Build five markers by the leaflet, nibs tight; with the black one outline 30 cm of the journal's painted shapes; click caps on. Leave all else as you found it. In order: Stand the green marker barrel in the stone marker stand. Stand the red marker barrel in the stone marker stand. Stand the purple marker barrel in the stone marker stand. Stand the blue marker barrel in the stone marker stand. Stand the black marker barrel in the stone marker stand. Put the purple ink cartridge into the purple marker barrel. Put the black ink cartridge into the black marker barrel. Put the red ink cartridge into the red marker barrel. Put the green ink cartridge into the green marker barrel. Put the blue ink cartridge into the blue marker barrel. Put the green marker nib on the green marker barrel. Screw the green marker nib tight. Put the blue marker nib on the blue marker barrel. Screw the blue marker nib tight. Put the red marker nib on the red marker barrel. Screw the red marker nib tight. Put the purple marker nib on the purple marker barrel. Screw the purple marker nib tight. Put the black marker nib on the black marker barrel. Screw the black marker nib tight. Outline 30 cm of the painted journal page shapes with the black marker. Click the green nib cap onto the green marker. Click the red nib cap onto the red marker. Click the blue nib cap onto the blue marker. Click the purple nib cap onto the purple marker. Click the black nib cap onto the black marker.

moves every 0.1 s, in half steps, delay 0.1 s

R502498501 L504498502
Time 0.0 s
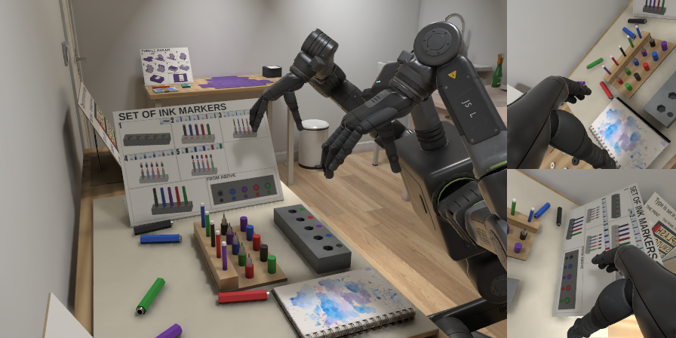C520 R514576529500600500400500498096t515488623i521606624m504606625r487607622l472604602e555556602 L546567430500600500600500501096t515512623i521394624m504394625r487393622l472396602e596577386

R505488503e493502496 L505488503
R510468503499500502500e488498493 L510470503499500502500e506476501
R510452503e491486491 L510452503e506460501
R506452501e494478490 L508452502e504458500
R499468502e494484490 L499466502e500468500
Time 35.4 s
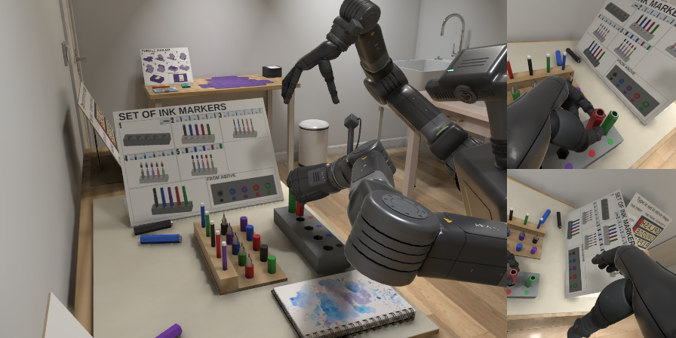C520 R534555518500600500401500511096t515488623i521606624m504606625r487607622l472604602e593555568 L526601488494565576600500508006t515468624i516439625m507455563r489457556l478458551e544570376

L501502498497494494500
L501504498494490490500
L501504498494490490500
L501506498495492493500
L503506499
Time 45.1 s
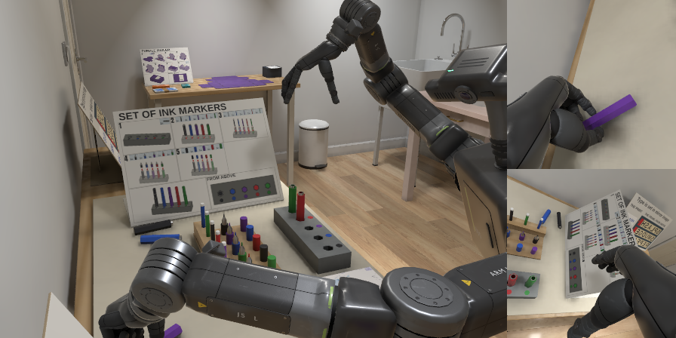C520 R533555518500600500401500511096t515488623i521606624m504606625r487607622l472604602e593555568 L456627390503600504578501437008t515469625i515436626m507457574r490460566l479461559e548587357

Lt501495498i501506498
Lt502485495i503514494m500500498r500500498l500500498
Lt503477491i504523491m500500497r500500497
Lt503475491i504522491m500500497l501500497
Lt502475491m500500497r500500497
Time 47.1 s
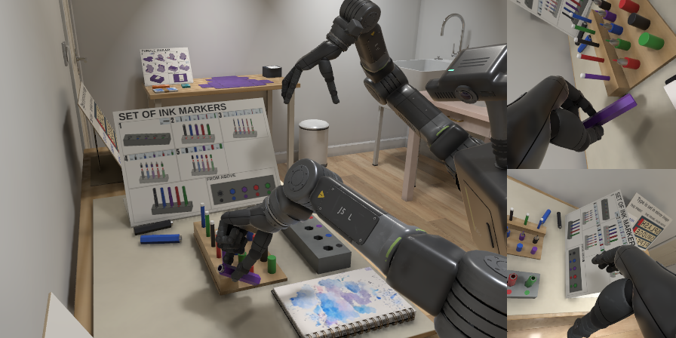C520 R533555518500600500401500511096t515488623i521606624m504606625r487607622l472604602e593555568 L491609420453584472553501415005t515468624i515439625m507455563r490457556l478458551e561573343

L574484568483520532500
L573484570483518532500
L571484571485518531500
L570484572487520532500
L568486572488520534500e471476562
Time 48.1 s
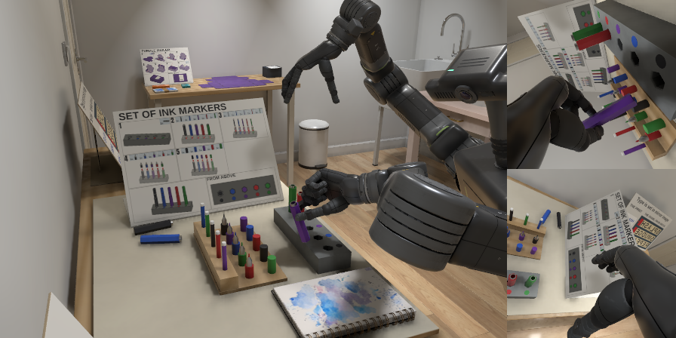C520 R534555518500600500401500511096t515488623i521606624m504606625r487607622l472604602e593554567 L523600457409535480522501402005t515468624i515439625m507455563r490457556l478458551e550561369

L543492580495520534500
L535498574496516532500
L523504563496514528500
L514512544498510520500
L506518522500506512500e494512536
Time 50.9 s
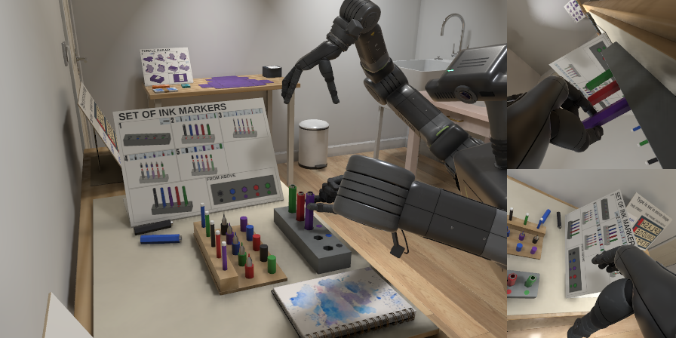C520 R534555518500600500401500511096t515488623i521606624m504606625r487607622l472604602e593555567 L531606478400505497503502400005t515467624i516438625m507455563r490457556l478458551e543565397

L504508497
L504508497
L501508498
L501508498t502488496i501510497
L501508498
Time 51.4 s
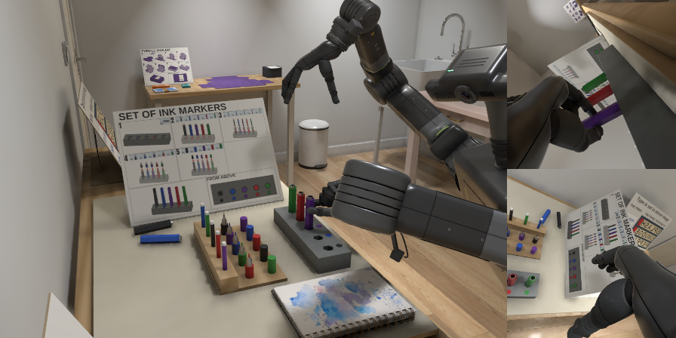C520 R534555518500600500401500511096t515488623i521606624m504606625r487607622l472604602e593555567 L531609478400505497503502400005t515467624i516438625m507455563r490457556l478458551e542567398

L501508498e500500504
L501506498
hold
hold
hold
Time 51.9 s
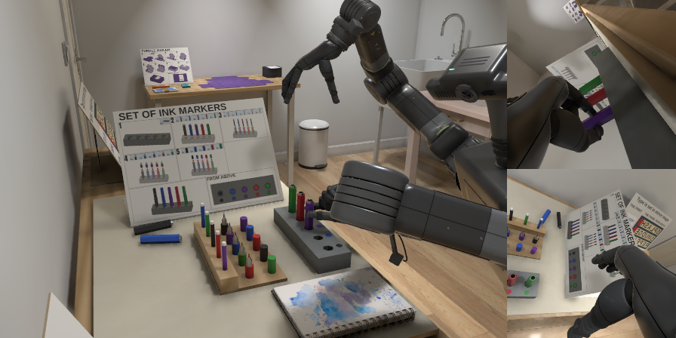C520 R534555518500600500401500511096t515488623i521606624m504606625r487607622l472604602e593554568 L531611478400505497503502400005t515468624i516439625m507455563r490457556l478458551e542567399

hold
Lt501491497i501507498
Lt500497499i500503499
Lt500501500i500499500
Lt500501500i500499500
Lt500502500i500498500
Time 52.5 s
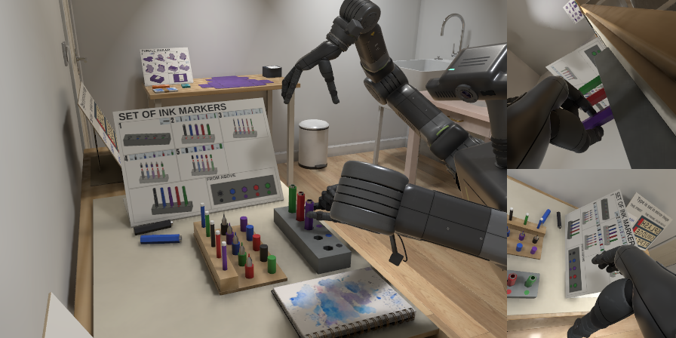C520 R534555518500600500401500511096t515488623i521606624m504606625r487607622l472604602e593554568 L531611478400505497503502400007t515469624i515438625m507455563r490457556l478458551e542567399

Lt500502500i500498500
Lt500504500i500496500
Li500497500m500500502r500501502l500501502
Lt500503500m500501507r500501504l501502503
L508496498i500499500m500502508r501503505l501502506
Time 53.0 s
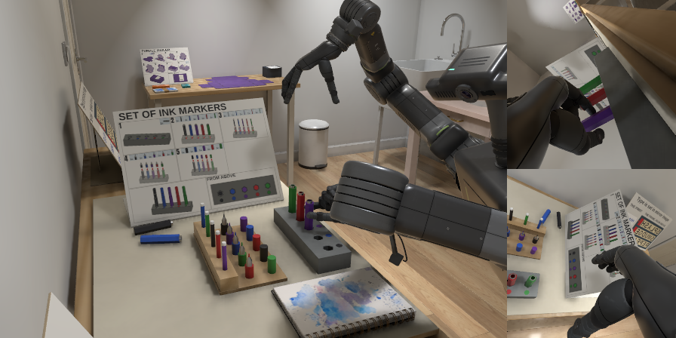C520 R534555518500600500401500511096t515488623i521606624m504606625r487607622l472604602e593554568 L531611478400505497503502400013t515473624i515433625m507455563r490457556l478458551e542567399

L519492499m499501507r500501506l500501503
L534492500m499501503r500500504l500500502
L546494500m500500502r500499503l500500502
L538486498m500500502r500500502
L514466499r500500502e506476497
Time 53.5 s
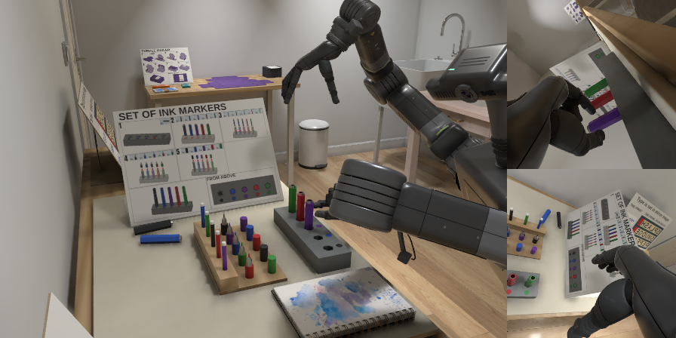C520 R534555518500600500401500511096t515488623i521606624m504606625r487607622l472604602e593554568 L536610478400505497503502400014t515474624i516432625m506457572r490459563l478460557e542568403

L495438497500500500500m500499502l500500502e514458471
Re498500499 L490414497r500501501e521444454
L495400497498500499500e523442449
L499398497497500501500l501500501e528442454
L501410498e527450460
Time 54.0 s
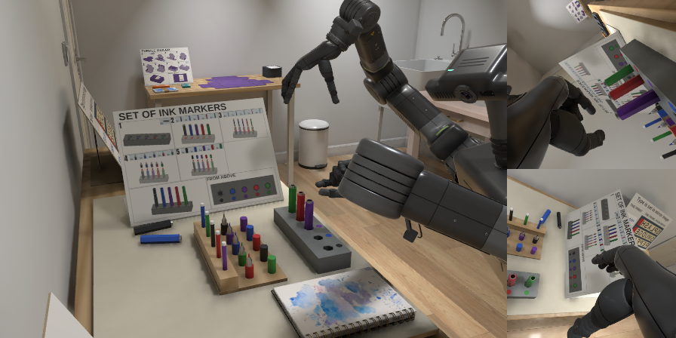C520 R533555518500600500401500511096t515488623i521606624m504606625r487607622l472604602e593554567 L537594478400506497503502400015t515474624i516432625m506457574r490460566l478461559e546558397

L501424498
L501444498
L499460497500500500500
L501474498
hold
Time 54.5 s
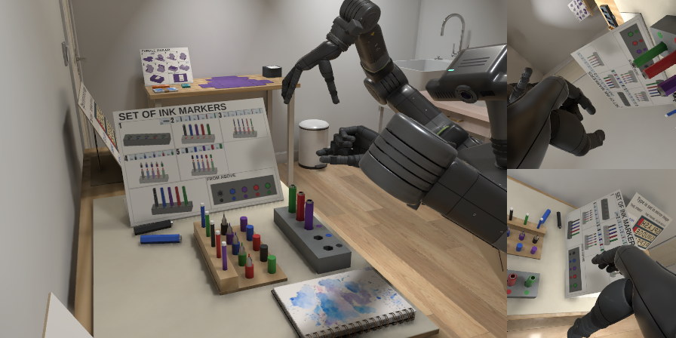C520 R533556518500600500401500511096t515488623i521606624m504606625r487607622l472604602e593555568 L537577478400506497503501400015t515474624i516432625m506456574r490460566l479461560e551549390

hold
hold
hold
Re513488501
Re529476502
Re536470501
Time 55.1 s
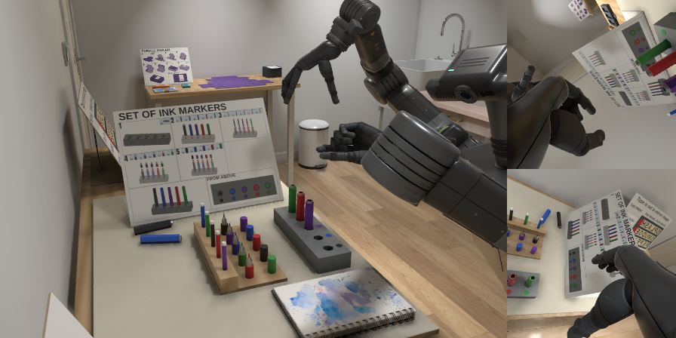C520 R533556518500600500401500511096t515488623i521606624m504606625r487607622l472604602e594554568 L537576478400506497503500400015t515474624i516432625m506456574r490460566l479461560e552548389

Re537470500
Re536470497
Re537470495
Re536470492
Re532472492
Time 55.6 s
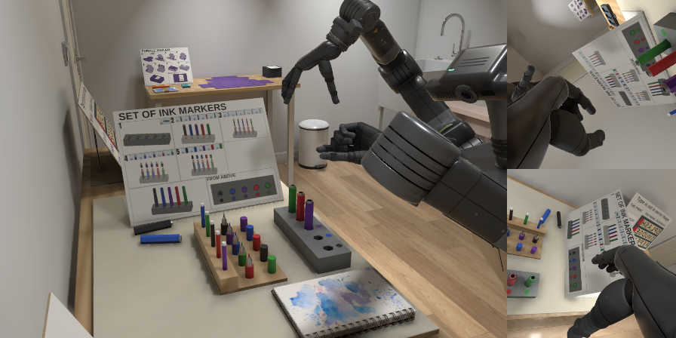C520 R533556518500600500401500511096t515488623i521606624m504606625r487607622l472604602e603546567 L537576478400505497503500400015t515474624i516432625m506456574r490460566l479461560e552548389

hold
hold
hold
hold
hold
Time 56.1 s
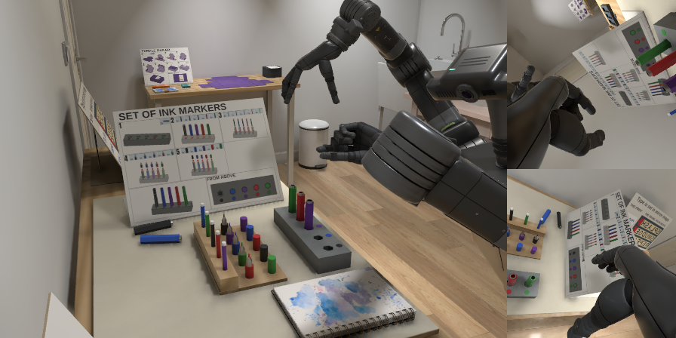C520 R534556518500600500401500511096t515488623i521606624m504606625r487607622l472604602e607542566 L537576478400505497503501400015t515474624i516432625m506456574r490460566l479461560e552548389

hold
B501497503
B502491509
B503482518
B505474526
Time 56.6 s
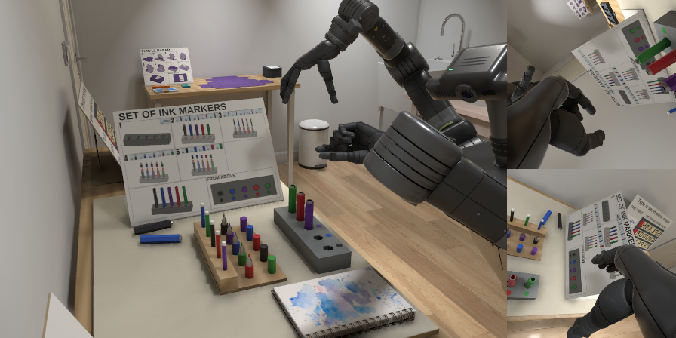C520 R532555518500600500400500509096t515488623i521606624m504606625r487607622l472604602e606542568 L536576478400505495505501400015t515474624i516432625m506456574r490460566l479461560e552548390

B508466534
B510459540
B511453547
B513448552
B514444556
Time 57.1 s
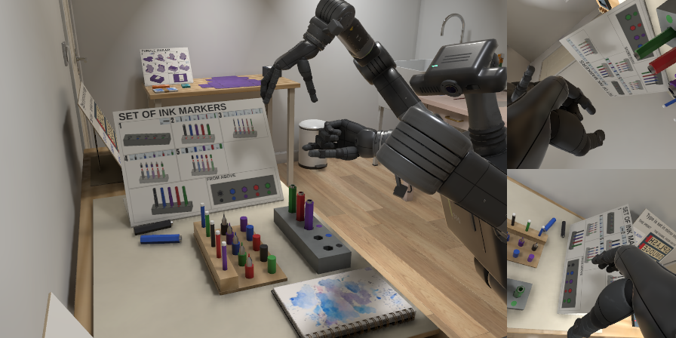C520 R519556522500600500400500494096t515488623i521606624m504606625r487607622l472604602e587543580 L529576483402506480520501402015t515474624i516432625m506456574r490460566l479461560e558548397

B515440560
B516438562
B516436564
B516437564
B516437564
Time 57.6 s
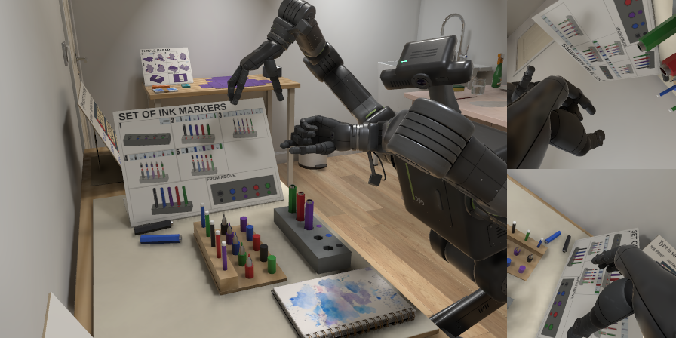C520 R499556523500600500404500471096t515488623i521606624m504606625r487607622l472604602e552543595 L518576488409505458542500409015t515474624i516432625m506456574r490460566l479461560e566548410

B516439561
B515443557
B513448553
B511452548
B510458542
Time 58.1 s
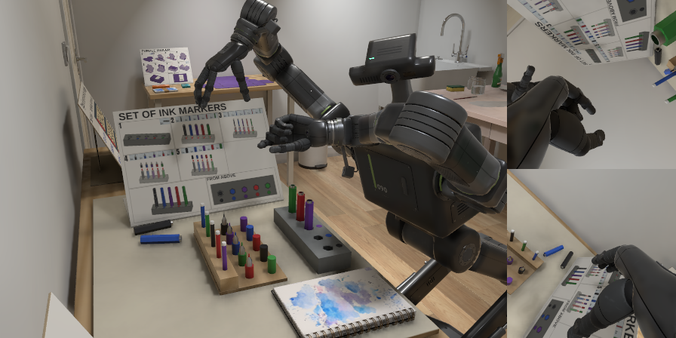C520 R480556520500600500413500451096t515488623i521606624m504606625r487607622l472604602e515542601 L506576489421506439561500421015t515474624i516432625m506456574r490460566l479461560e570548424

B508465535
B506473527
B504481519
B502489511
hold
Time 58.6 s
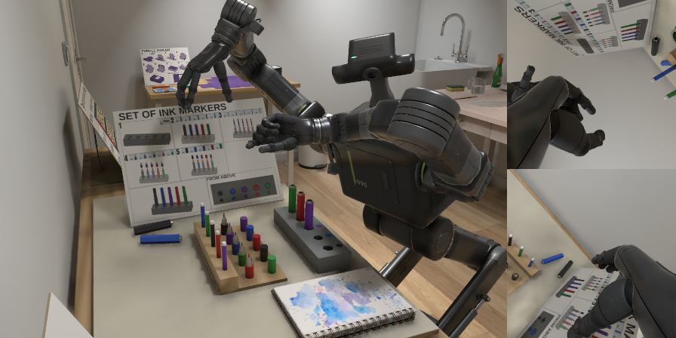C520 R471556516500600500419500441096t515488623i521606624m504606625r487607622l472604602e494542601 L501576489428505431569500428015t515474624i516432625m506456574r490460566l479461560e572548432

hold
hold
hold
hold
hold
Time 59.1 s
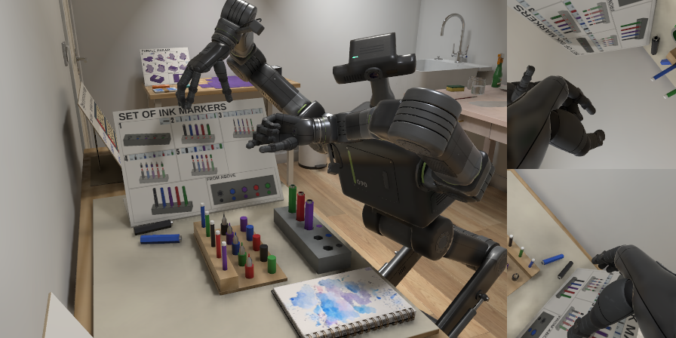C520 R471555516500600500419500441096t515488623i521606624m504606625r487607622l472604602e493542602 L501576489428505431570501428015t515474624i516432625m506456574r490460566l479461560e571548433

hold
hold
L496490498501502498500t500502500i499498500
L489486496505506496500
L476496494510510490500
R503498499 L465512490513514484500i500499500
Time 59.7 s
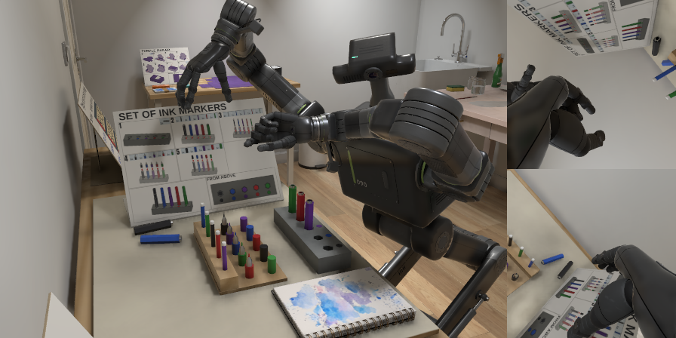C520 R471556517500600500419500441096t515488623i521606624m504606625r487607622l472604602e493542602 L499575489427507432568500427017t515475624i515431625m506456574r490460566l479461560e573548432

L452526487516518479500
L444536485518522476500
L441540486519524474500e507540470
L440544485519524474500e505532478
Re499500497 L441546486518526471500e501526485
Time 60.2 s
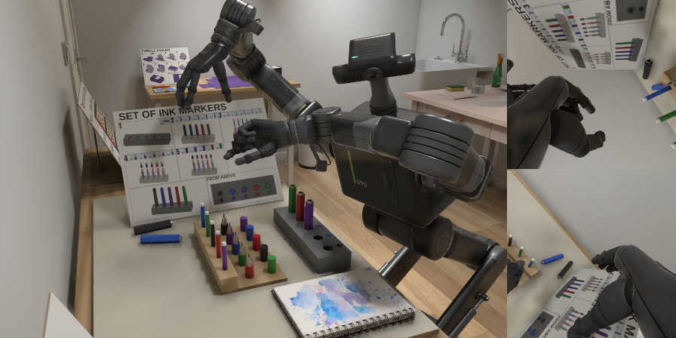C520 R471556516500600500419500441096t515488623i521606624m504606625r487607622l472604602e493542602 L486583486421530446556499417018t515476624i515430625m506456574r490460566l479461560e575558424

Re499502497 L442550484516526470500e495520493
L442548484515524469500
L441548486515524469500
L443546487514524471500e467520514
L441548486512524470500e449556513
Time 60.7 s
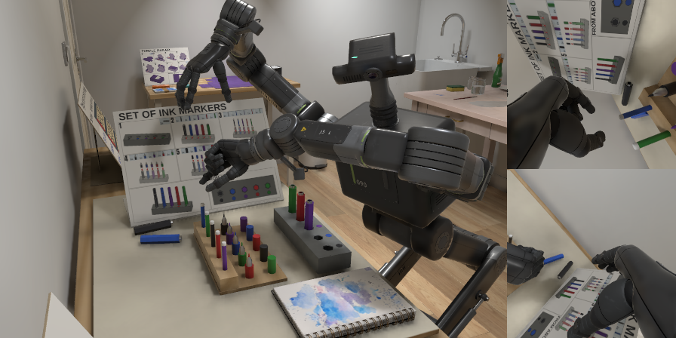C520 R471556516500600500419500441096t515488623i521606624m504606625r487607622l472604602e494542602 L471597483424557468538499407018t515476624i515430625m506456574r490460566l479461560e573560424

L443552487510524469500
L445552488508524468500
L448554490506524469500
L450552491505524471500
L461548492506522473500
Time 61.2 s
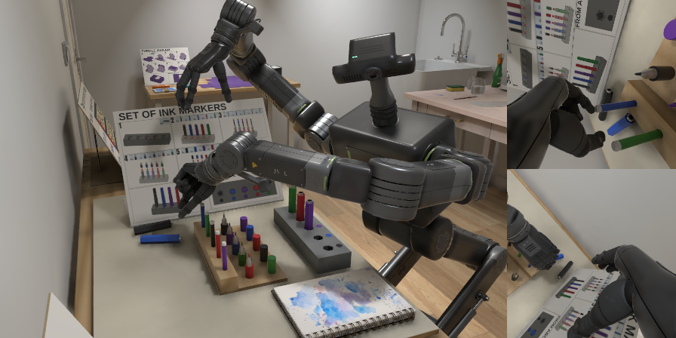C520 R471556516500600500419500441096t515488623i521606624m504606625r487607622l472604602e494542602 L456611481438578488518499402018t515476624i515430625m506456574r490460566l479461560e558578430

L472542494503516479500
L482532495501510487500
L490524497499506493500
L499514497
hold
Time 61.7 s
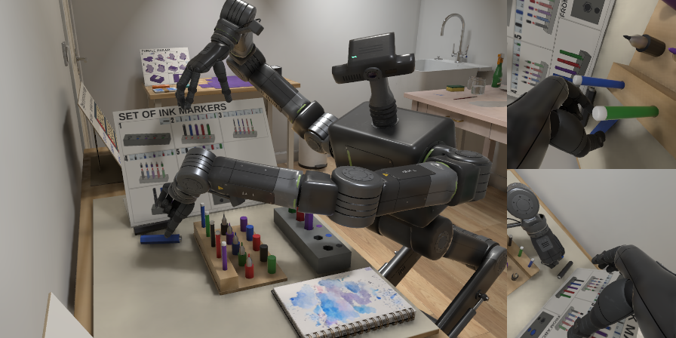C520 R471556517500600500419500441096t515488623i521606624m504606625r487607622l472604602e494542602 L449622480451587498505500400018t515476624i515430625m506456574r490460566l479461560e546586444

hold
L503496499500500500500
hold
hold
hold
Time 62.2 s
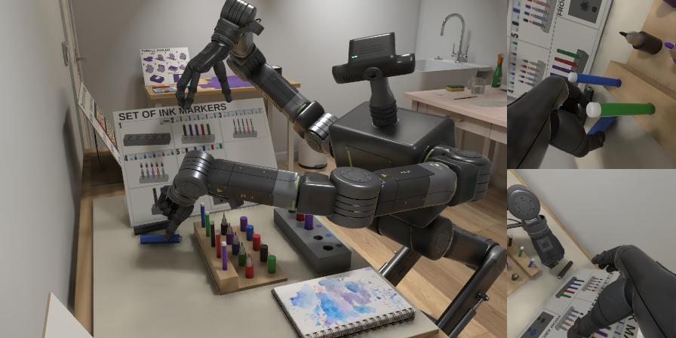C520 R471556516500600500419500441096t515488623i521606624m504606625r487607622l472604602e494542602 L449623480452588498504500400018t515476624i515430625m506456574r490460566l479461560e546587444

hold
hold
L504498500
hold
L504498500
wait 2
L503510499
L504522500t500498500i500502500
L504526500t500492500i500508500
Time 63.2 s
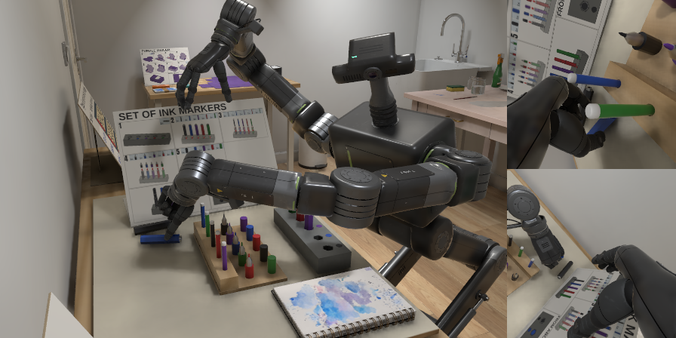C520 R471556516500600500419500441096t515488623i521606624m504606625r487607622l472604602e494542602 L450623480452588498505500400018t515476624i515430625m506456574r490460566l479461560e546587444

L503520499t500489500i500512500
L503510499498500499500t500498500i500502500
Lt501492497i501508497m500500498r500499499l500500498
Lt502483494i503516493m500500497r500500497
Lt503478492i504522491l501500497
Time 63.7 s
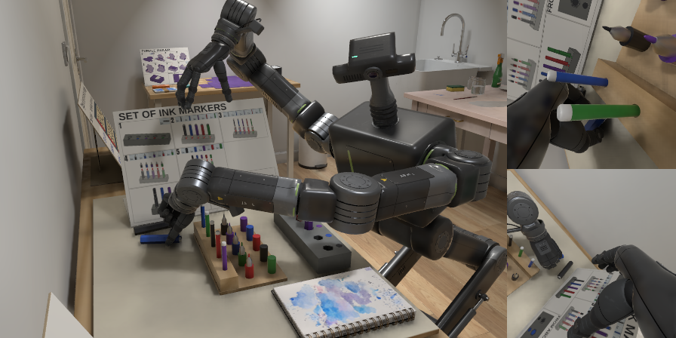C520 R471555517500600500419500441096t515488623i521606624m504606625r487607622l472604602e494542602 L450627480452588498505500400008t515470624i515436625m506456574r490460566l479461560e546590444

Lm500500497r500500497
Lt502481493i504521492m500500497r500500497l501500497
Lm500500497r500500497
L504494497m500500497r500500497l500500498e498492504
L504482497t502481493m500500497r500500497l500500498e497484505
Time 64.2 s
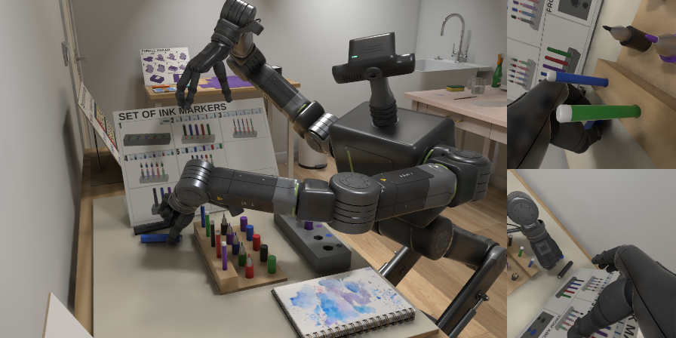C520 R471556517500600500419500441096t515488623i521606624m504606625r487607622l472604602e494542602 L449628480452588498505500400004t515466623i516438624m507456569r490460561l479460555e546590444

L505466498500496496500
L506452501501488489500t501486496i500513496m500500497r500499497l500499498
L508444502502482483500t501493498i499507498m500500497l500499498
L511438501504476477500
L514434499505474475500t501492498m500499498r499499499l500499499
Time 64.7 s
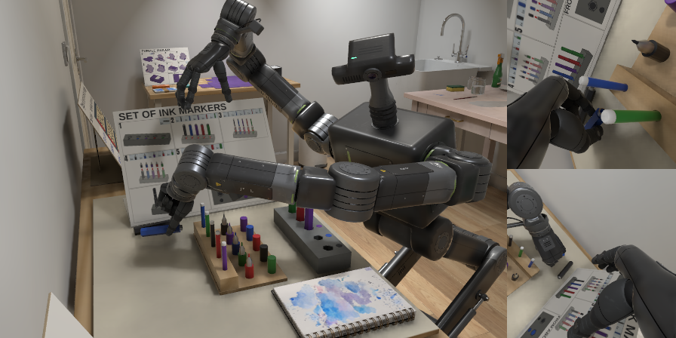C520 R471555516500600500419500441096t515488623i521606624m504606625r487607622l472604602e494542602 L450620480458591495511500401005t515468624i515439624m507456565r491459557l479460552e545583446

L517432498506472473500l500499499
L523434495507472474500
L528438495509472475500t501490497i501508498r500498499
L536442492509472475500
L541446493512472474500e513464498
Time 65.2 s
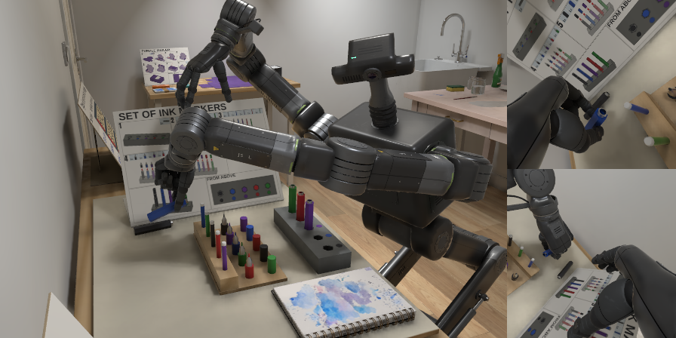C520 R471556517500600500419500441096t515488623i521606624m504606625r487607622l472604602e494542602 L455604479481598494535501406006t516468624i515439624m507455563r490458556l478458551e545573452

L546450491512472474500
L550456488513472477500
L557462488514472478500
L558466486517472477500t500489497i501510497
L561470485517472477500t500491498i501509498
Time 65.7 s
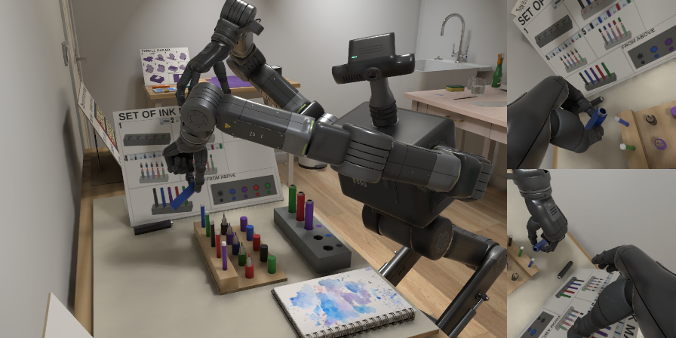C520 R471556517500600500419500441096t515488623i521606624m504606625r487607622l472604602e494542602 L467593477503600502557500418006t516468624i515438625m507455563r490457556l478458551e551565445

L562474486519472478500
L565478485520472481500t500489497i501510497
L565484485521472482500t500490497i501509497e553496440
L568488485521472482500t500489497i501510497e560496441
L568492485521472482500t501488497i502511497
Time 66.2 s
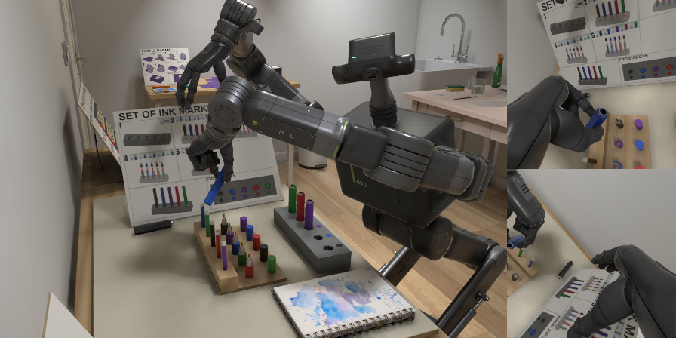C520 R471556516500600500419500441096t515488623i521606624m504606625r487607622l472604602e494542602 L483587474517596521575501434006t515468624i515439625m507455563r490457556l478458551e564563430

L569492486523474483500t501489497i502510497
L568496485524474486500
L570500484526472487500
L570504484526472487500e587518450
L570508484525472488500
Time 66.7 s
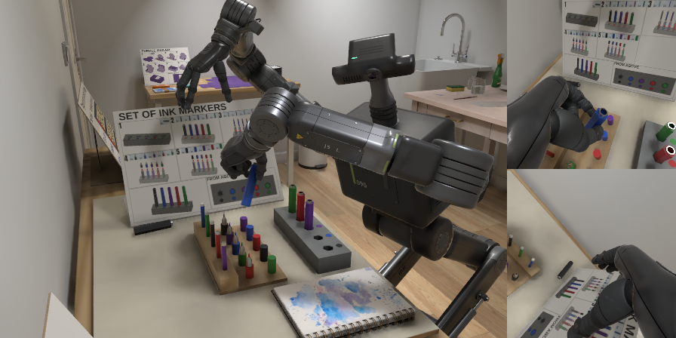C520 R471556516500600500419500441096t515488623i521606624m504606625r487607622l472604602e494543602 L500586472522587545589501455006t515468624i516439625m507455563r490457556l478458551e582565415

L569508486526472489500
L569514486525472491500
L569516483527472492500
L568520485526474494500
L567522486528474495500e603536483
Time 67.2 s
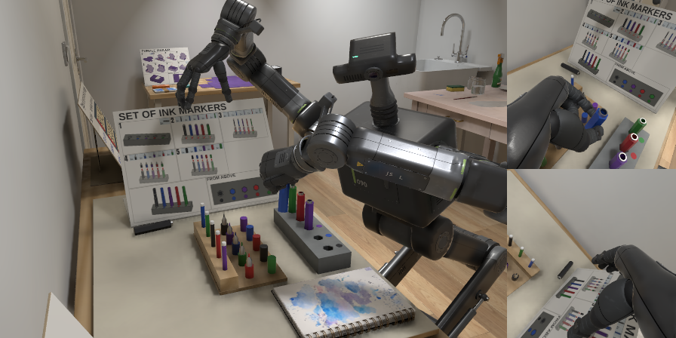C520 R471556516500600500419500441096t515488623i521606624m504606625r487607622l472604602e494542602 L517588469514572568598501478006t515468624i516439625m507455563r490457556l478458551e606572406

L564528487527474497500
L559532489526474498500
L550534491523476499500
L537534495519480499500
L523532496514486499500
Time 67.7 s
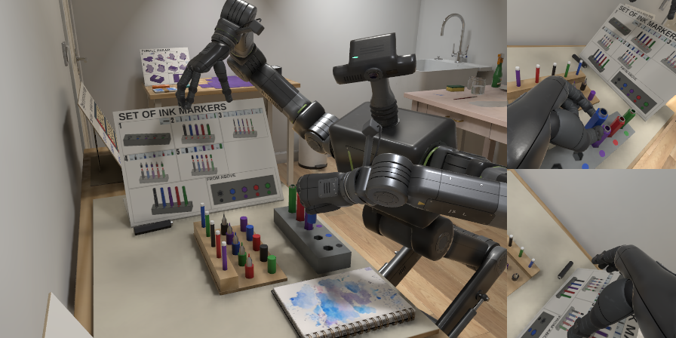C520 R472555516500600500419500441096t515488623i521606624m504606625r487607622l472604602e494542602 L531595466498554584600501501006t515468624i516439625m507455563r490457556l478458551e631582404

L512528500509492500500
L506520501504496500500
L504510502
hold
hold
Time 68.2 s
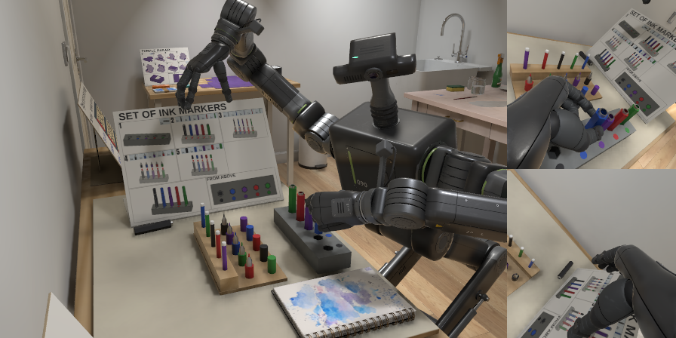C520 R471556516500600500419500441096t515488623i521606624m504606625r487607622l472604602e494542602 L534602466492548588600500509006t515468624i516439625m507455563r490457556l478458551e638587405

hold
hold
hold
L499498502
L498498504
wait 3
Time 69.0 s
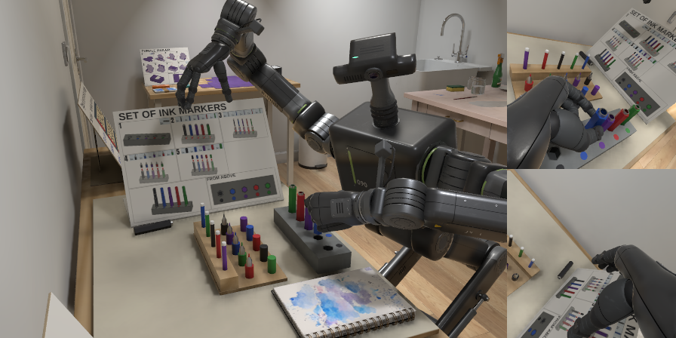C520 R471556516500600500419500441096t515488623i521606624m504606625r487607622l472604602e494542602 L534602466492548587600500509006t515468624i516439625m507455563r490457556l478458551e637587405

L502498501498500499500
L500502500496500498500
L500504500495498497500
L500506500493498496500
L502504501495500497500
L502504501496500498500
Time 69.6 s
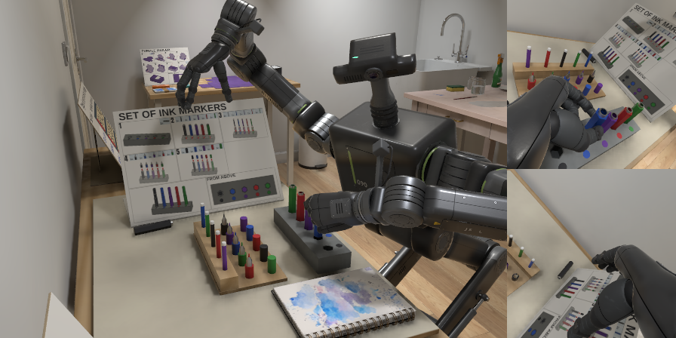C520 R471556516500600500419500441096t515488623i521606624m504606625r487607622l472604602e494542602 L534603465493551586599498510006t515468624i516439625m507455563r490457556l478458551e637586405

L502504501
L501506503
L501506503
L502506501
L502506501
